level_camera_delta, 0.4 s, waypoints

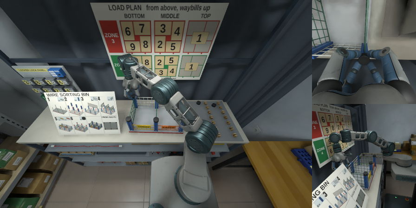R -164 542 546, 0 100 0, -72 0 69, 31, tips 0 -24 157, 25 0 158, 0 26 157, -25 0 157. Base. Camera 1553, 0 76 65, 100 0 0

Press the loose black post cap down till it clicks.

R500498500500500500508t500495500i504500499m500503500r495500500 B500500500
